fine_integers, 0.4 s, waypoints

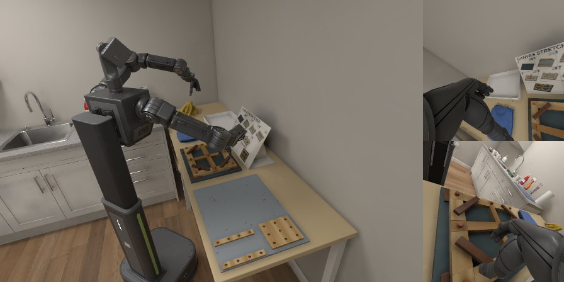R 449 -340 918, -1 0 -100, 1 100 0, 49, tips 13 9 104, 20 70 106, 6 70 105, -8 34 53, -18 34 48. L 550 -91 1277, 0 0 -100, -100 0 0, 81, tips 13 10 103, 18 -89 104, 3 -90 105, -11 -90 102, -24 -88 86. Base. Camera -592 -925 1682, 73 48 -48, 50 -86 -8
44856,-33995,91834,-100,-31309,66,4871,1253,876,10423,1996,7008,10553,579,7004,10512,-847,3386,5305,-1780,3364,4782,55023,-9134,127678,22222,-22202,-58,8060,1266,1034,10330,1774,-8907,10424,333,-8957,10524,-1054,-9008,10211,-2366,-8790,8572,0,0,0

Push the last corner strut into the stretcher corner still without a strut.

42641,-37131,98078,-5261,-30930,11,4984,1264,852,10418,1984,7029,10548,575,6996,10503,-848,3393,5495,-1803,3365,4923,54968,-9158,127697,22228,-22207,-50,8060,1266,1034,10330,1774,-8907,10424,333,-8957,10524,-1054,-9008,10211,-2366,-8790,8573,-8,-9,-2
